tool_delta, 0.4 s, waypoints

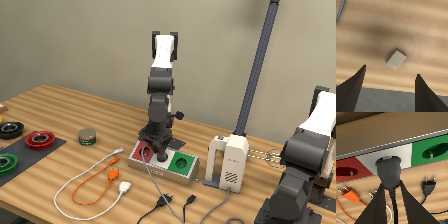R -2 652 993, -9 98 -19, 88 -1 -47, 25. L 309 617 617, 0 100 -1, 87 0 -50, 75. Camera 746, 2 45 89, 100 -4 0

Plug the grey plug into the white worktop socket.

R506501507501501498490 L500500500
